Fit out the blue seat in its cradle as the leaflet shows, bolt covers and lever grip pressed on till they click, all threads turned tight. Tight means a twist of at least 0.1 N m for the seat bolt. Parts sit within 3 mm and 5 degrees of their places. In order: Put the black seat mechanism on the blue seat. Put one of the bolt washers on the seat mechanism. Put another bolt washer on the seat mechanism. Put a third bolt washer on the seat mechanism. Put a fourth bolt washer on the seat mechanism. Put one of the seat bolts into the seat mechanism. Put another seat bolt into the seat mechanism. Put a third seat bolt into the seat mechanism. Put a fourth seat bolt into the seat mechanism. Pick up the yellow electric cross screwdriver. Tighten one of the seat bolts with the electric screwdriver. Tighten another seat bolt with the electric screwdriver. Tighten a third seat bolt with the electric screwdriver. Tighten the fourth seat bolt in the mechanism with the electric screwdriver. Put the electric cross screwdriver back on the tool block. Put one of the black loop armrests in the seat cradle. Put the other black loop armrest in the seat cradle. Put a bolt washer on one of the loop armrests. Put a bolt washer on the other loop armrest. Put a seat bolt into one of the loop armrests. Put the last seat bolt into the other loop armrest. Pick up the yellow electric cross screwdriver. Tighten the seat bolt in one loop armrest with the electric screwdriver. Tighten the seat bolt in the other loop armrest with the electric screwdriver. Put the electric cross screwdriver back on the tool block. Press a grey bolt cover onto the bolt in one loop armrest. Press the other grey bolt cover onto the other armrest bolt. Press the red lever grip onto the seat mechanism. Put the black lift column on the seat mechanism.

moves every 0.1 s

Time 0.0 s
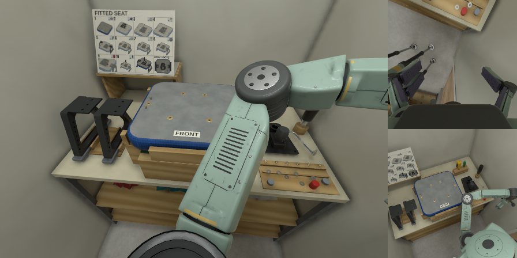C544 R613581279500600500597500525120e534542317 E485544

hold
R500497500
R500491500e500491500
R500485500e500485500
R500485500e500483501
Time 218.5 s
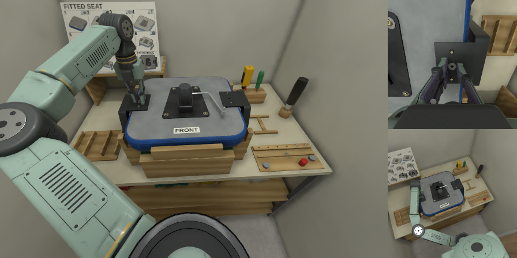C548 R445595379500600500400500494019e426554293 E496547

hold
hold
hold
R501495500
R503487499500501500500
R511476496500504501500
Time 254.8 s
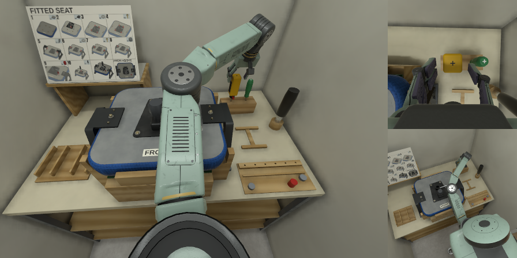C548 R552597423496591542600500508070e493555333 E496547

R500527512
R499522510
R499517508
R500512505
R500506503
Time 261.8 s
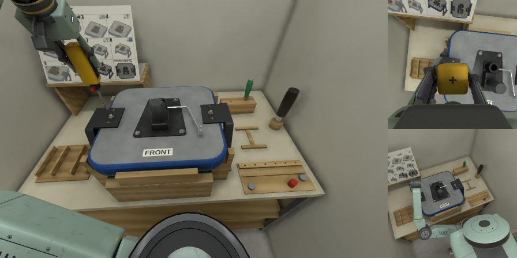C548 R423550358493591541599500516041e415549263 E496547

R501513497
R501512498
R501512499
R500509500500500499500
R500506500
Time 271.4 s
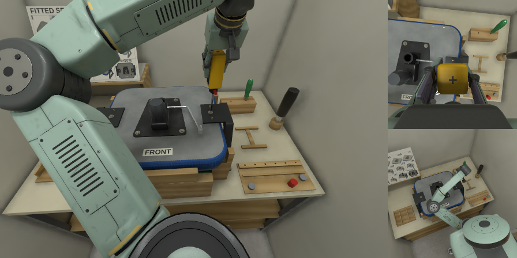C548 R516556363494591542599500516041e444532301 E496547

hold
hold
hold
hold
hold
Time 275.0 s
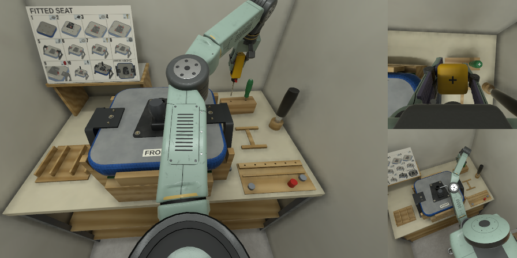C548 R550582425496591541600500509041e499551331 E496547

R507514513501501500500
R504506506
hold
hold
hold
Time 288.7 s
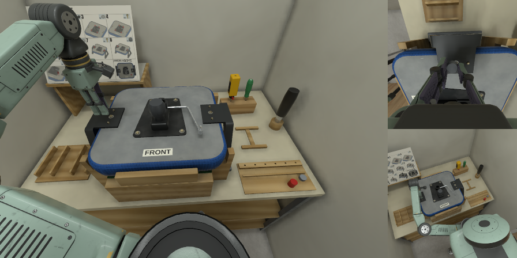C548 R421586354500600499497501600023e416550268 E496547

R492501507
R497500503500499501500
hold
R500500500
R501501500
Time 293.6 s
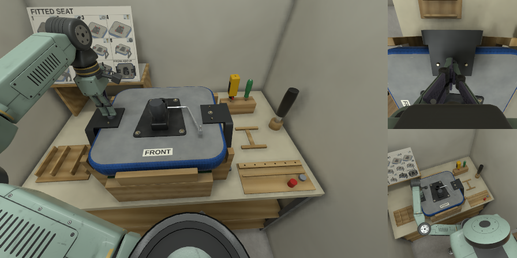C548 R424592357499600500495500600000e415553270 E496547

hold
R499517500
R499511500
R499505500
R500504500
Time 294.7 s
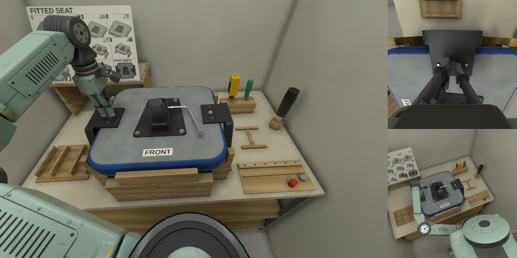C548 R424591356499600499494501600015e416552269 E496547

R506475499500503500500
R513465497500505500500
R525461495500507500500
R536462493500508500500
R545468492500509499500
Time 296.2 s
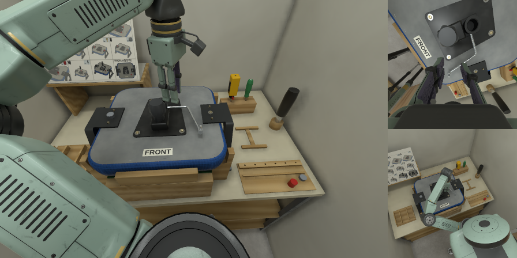C548 R489564343500600500536500593037e430532281 E496547

R555512490500509499500e514507532
R556515490500509498500e515511535
R553517490500509498500
R553520490500509499500e521509534
R552521490500509499500e523514538
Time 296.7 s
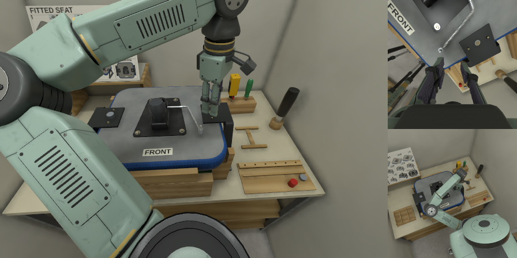C548 R517572338501600500550499586037e439535297 E496547

R551523491500509499500e526512536
R551525490500509499500e528506530
R550526490500509499500e531512532
R549527491500509499500e533521535
R549529491500509499500e536520533
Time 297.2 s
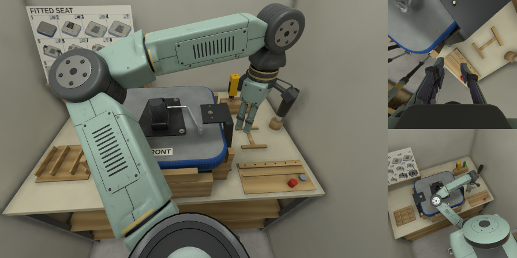C548 R540584333502600500562499578037e455542315 E496547

R548530491501509499500
R547531491501509499500
R547533491501510498500
R546534491501510498500
R545534491501509499500
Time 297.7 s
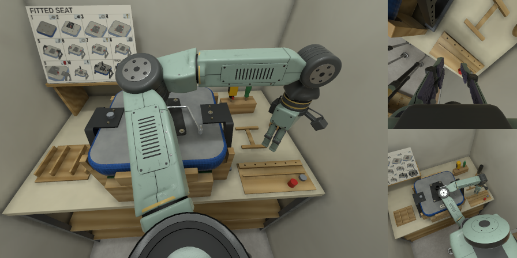C548 R567602328503600500576498565037e475548327 E496547

R544535492501509499500
R543536493500509499500
R543537493500509499500
R543538492501509499500
R542539492501509498500
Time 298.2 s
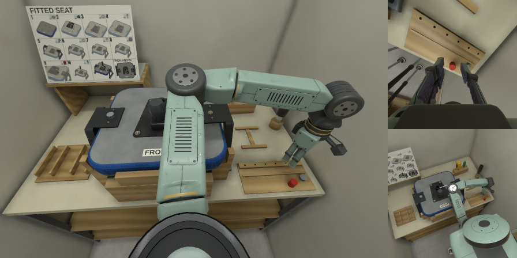C548 R590620323503600500585497553037e498557333 E496547

R540538493501509498500
R535534495501508499500
R531530496501507499500
R523523498501505499500
R517517498501504499500
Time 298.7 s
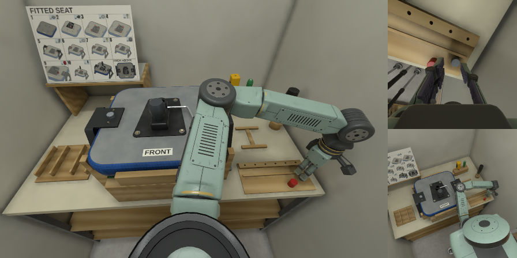C548 R607637320504600500591496541037e515566333 E496547

R509509499
hold
hold
hold
hold
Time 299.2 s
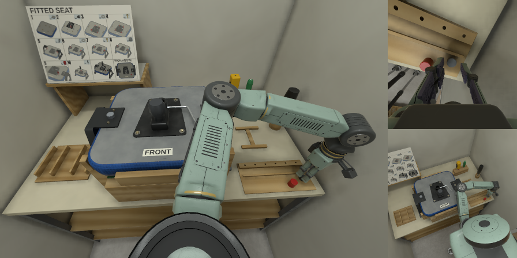C548 R609639319505600501592495539037e517567333 E496547

R500506501499500500500
R500512501
R500515501
R500513500
R499508500
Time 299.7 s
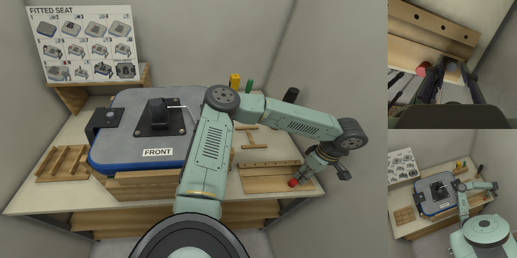C548 R609644320505600500592496539037e518570333 E496547

hold
hold
R500500500500500499480
hold
R500500500500500500500
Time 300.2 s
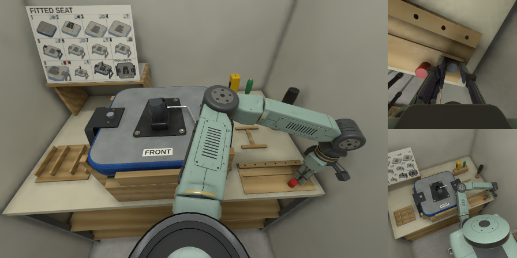C548 R609645320506600500592495539028e517571333 E496547

hold
hold
hold
hold
R500500500500500500490
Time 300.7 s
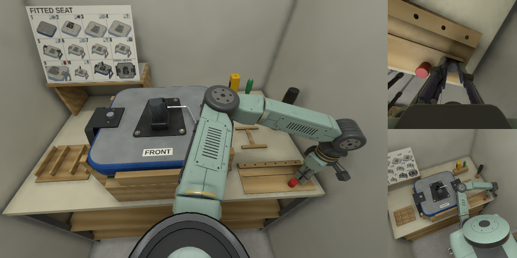C548 R609645320505600500592495539024e517571333 E496547

hold
hold
hold
hold
hold
hold
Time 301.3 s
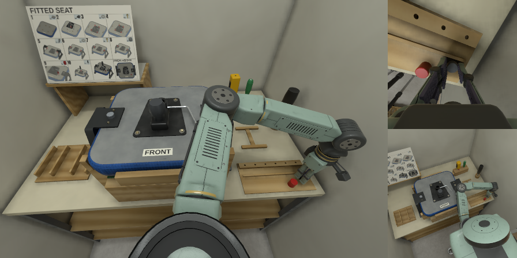C548 R609645320505600500592495539024e517571333 E496547

R500494500
R499487501500499500500
R493476503500496500500
R485468506500492500500
R476461510500488500500
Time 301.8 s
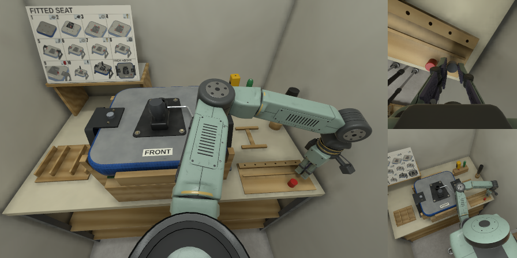C548 R605634321506600501589495546024e514566334 E496547

R469458513499485501500
R465458515499484501500
R463459516499484501500
R461462516500484501500
R459463517500484501500
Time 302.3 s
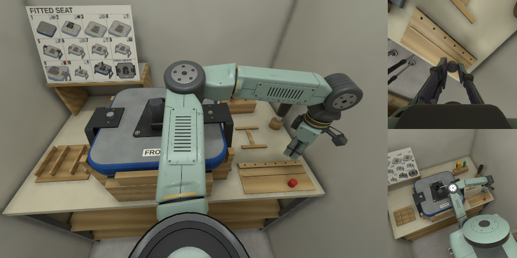C548 R588615328505600501574495567024e495554332 E496547

R459465518500484501500
R457466519499483501500
R456469518499484500500
R454472519500484500500
R453474520500484501500
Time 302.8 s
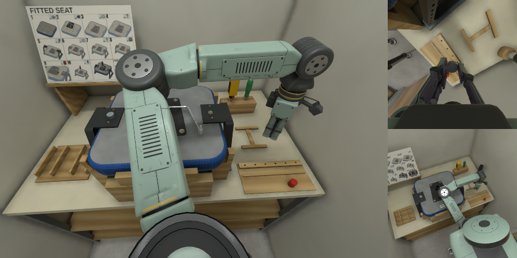C548 R564597339505600503550495587024e474545326 E496547

R452476520500484501500
R452479520500484501500
R450482521500484501500
R450485521500485500500
R448488522500484500500
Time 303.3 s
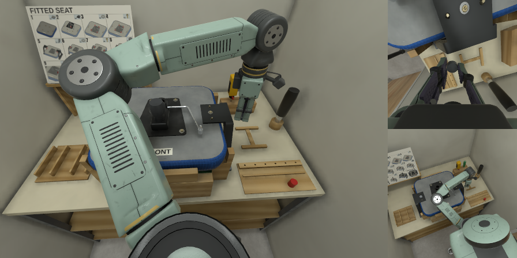C548 R538587349504600504524496597024e455541315 E496547

R448492522500484500500
R448495522500484501500
R451498521500485501500
R458501518500487500500
R469502513500491500500
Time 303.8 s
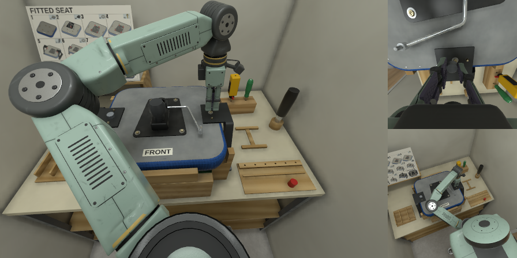C548 R514586360503600504498496600024e442542305 E496547

R480502508501494500500
R491501504
hold
R500500500
hold
R501501500
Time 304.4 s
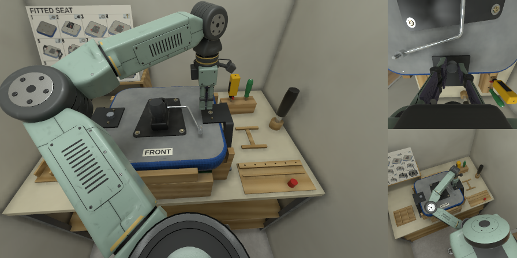C548 R510586361503600505494495600024e439543303 E496547

R505504500
R510508501499500501500
R512512501
R511514501
R506514500
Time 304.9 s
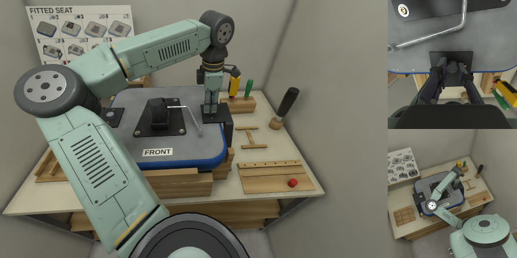C548 R514591361502600504494496600024e441544306 E496547

R502512499
R501507500
R502503500
R503503500
R504503500
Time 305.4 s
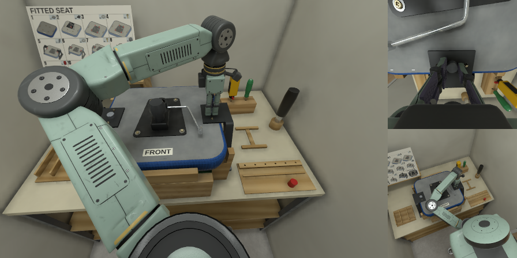C548 R516593361501600504494496600024e442545307 E496547

hold
hold
R500503500500500499510
R500502500500500500508
R500499500
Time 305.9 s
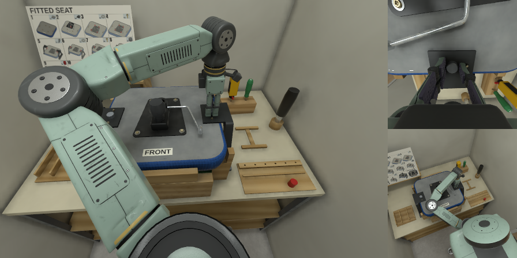C548 R516594361501600504494496600032e442545307 E496547

R500494500500500500500
R500491500
R500492500
R500494500
R500498500
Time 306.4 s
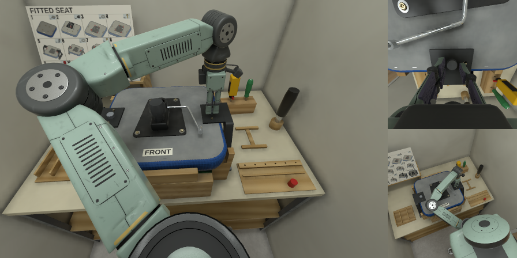C548 R516590361502600505494495600032e442544307 E496547

hold
R500501500500500500468
hold
R500500500
hold
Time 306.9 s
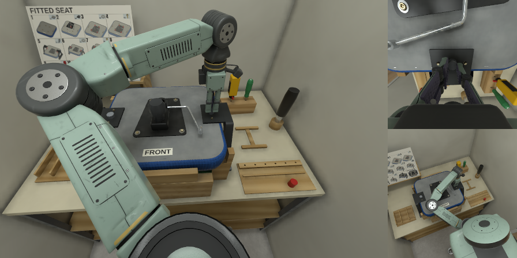C548 R516590361502600505494495600013e442544307 E496547

hold
hold
hold
R500503500
R500505500
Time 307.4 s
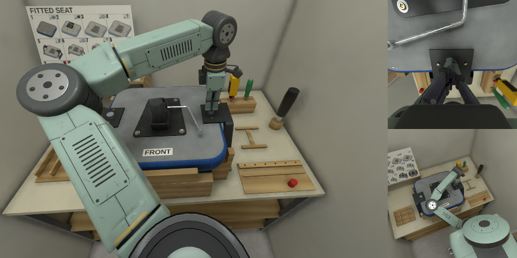C548 R516591361502600505494495600000e442544307 E496547

R500506500
R500505500
hold
hold
hold
R500508500
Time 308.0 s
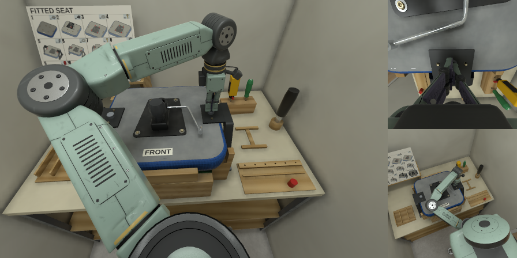C548 R516592361502600505494495600000e442544307 E496547

R500512500
R500515500
R500518500
R500518500
R500517500
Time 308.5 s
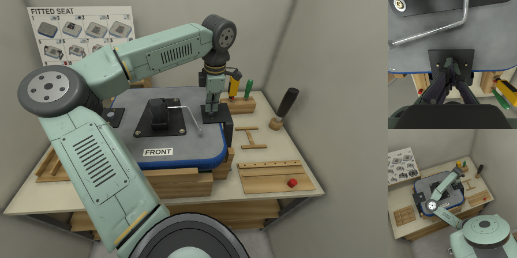C548 R516592362502600506494494600000e442545308 E496547

R500511500
R500504500
R500503500
hold
hold
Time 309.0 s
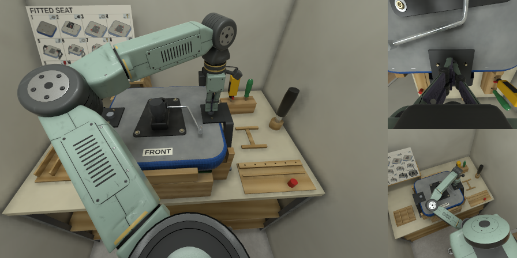C548 R516592361502600505494495600000e442544307 E496547

R500501500500500500520
R500499500
R500493500
R502488498500500500535
R510483494
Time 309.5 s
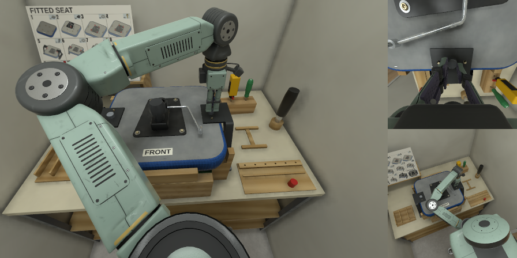C548 R517589361502600505494495600023e443543307 E496547

R520482488499500500500
R533488481
R543498475e520504519
R548508472e523510523
R546514473499500500500
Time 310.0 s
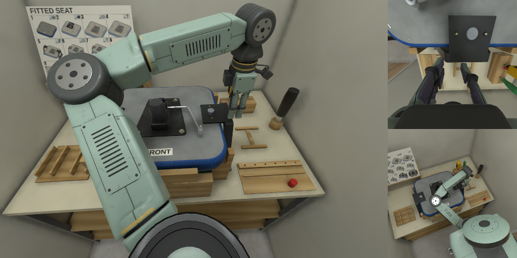C548 R536587350501600504494496600037e451542313 E496547

R544518473
R544521472499500500500
R542524474499500500500e529517523
R541526475e531521524
R541530476e533517521
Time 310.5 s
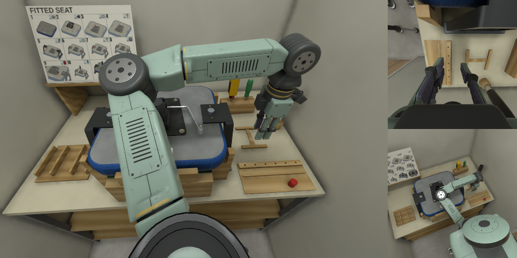C548 R558598336500600503494497600037e466546323 E496547

R539530477499500500500
R539532476
R538533477499500500500
R537534478
R536535478
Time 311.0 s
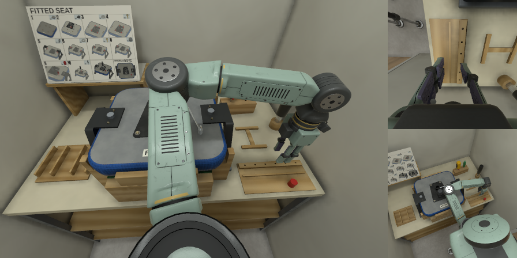C548 R577616324500600501494499600037e486551331 E496547

R535536478499500499500
R534536480
R532535481499500500500
R528532483
R519522488
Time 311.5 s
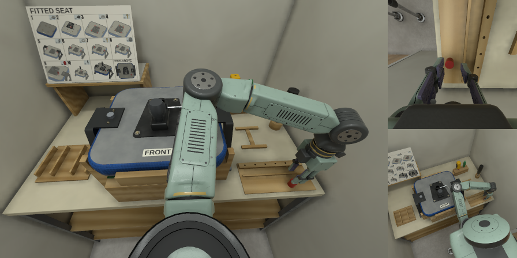C548 R593633314499600500494500600037e505559333 E496547

R511514493
R505506497
hold
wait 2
R500500500
R500501500
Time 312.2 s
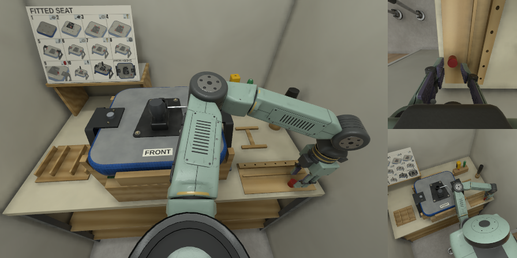C548 R595635313500600500494500600037e508561334 E496547

R500504500
R500507501
R500512501500501500500
R500515500
R500514499
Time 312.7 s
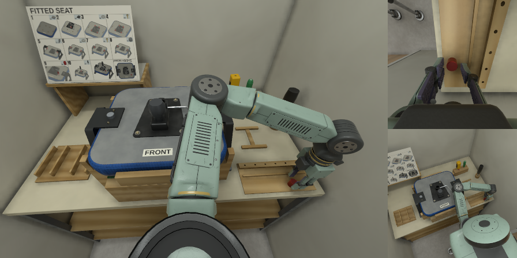C548 R595641313500600500495500600037e509563334 E496547

R500510500
R500505500
hold
hold
R500500500500500500480
hold
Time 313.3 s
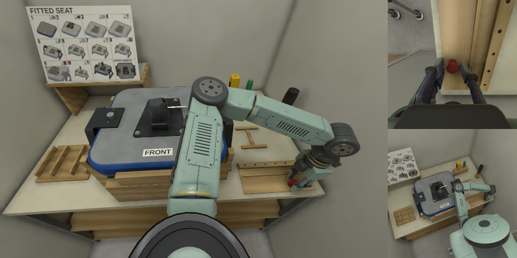C548 R595643313500600500495500600037e509565334 E496547

hold
hold
hold
hold
hold
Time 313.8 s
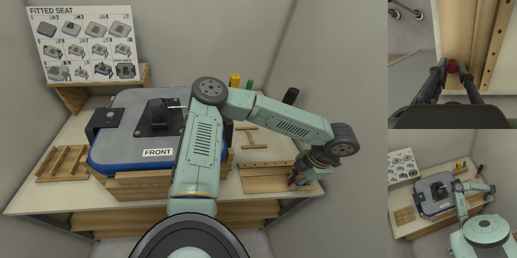C548 R595643313500600500495500600024e509565334 E496547

R500500500500500500490
hold
hold
hold
hold
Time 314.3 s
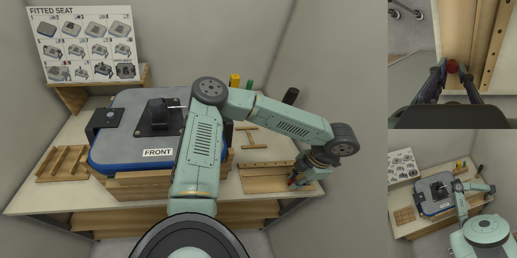C548 R595643313500600500495500600024e509565334 E496547

R500494500
R499486501500499500500
R492476502500494500500
R483470503500488500500
R475465504500483500500
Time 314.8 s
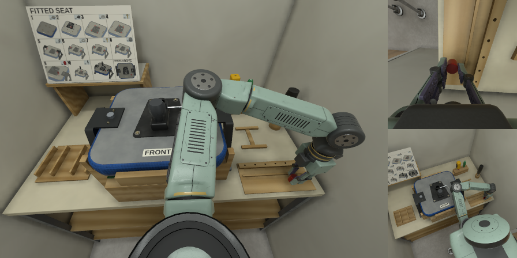C548 R591632314500600500484500599024e505560333 E496547

R469464505499481500500
R465464506499480500500
R464466506500480501500
R463467506500479501500e461484490
R462468506499479501500e460500493
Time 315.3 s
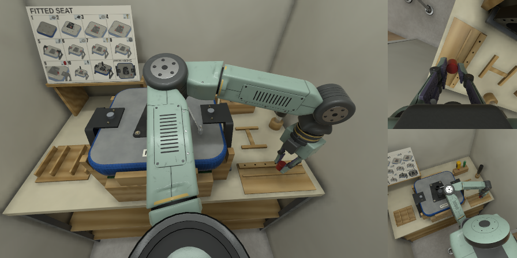C548 R573614317501600500450500587024e485549330 E496547

R462469506499480501500e460500491
R462469506500480501500e462493487
R461469506500480501500e461486482
R461470507500480501500
R460471507499480501500
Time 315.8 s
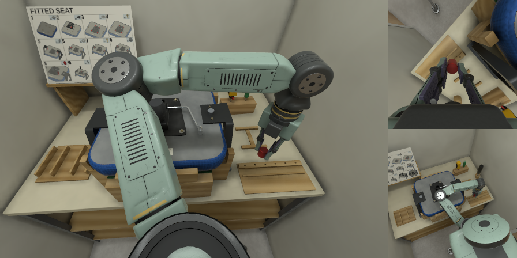C548 R555600320500600500425500566024e464545322 E496547

R460472507499480500500
R458472507500480500500
R458473507500480501500
R458475507500480501500
R458476507499480501500
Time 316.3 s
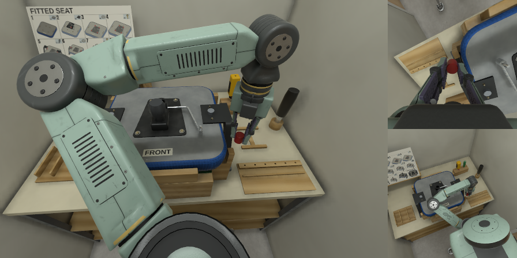C548 R531585324501600500406500533024e445539307 E496547

R456478508499480500500
R455480508500481501500
R456484507500481501500e475501470
R458487507500482501500
R468493506499486500500
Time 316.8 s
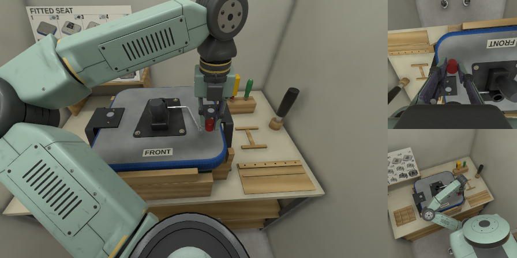C548 R509576327501600500400501500024e431539291 E496547

R479497504500491500500
R490499501
R497500500500499501500
R500500500
hold
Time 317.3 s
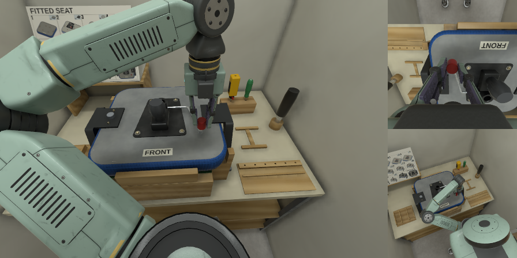C548 R506576328500600499400500495024e429539287 E496547

R500500501
R500503505
R500506510
R499509513
R499511512501500500500
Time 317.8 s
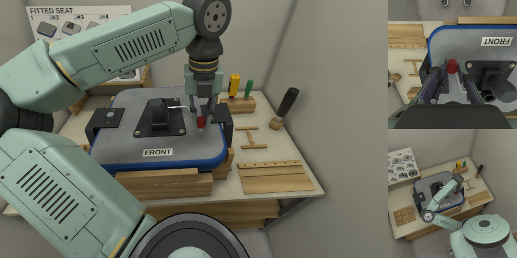C548 R505578332500600499400500495024e429540289 E496547

R500512507
R500512502
R500512500
R500511500
hold
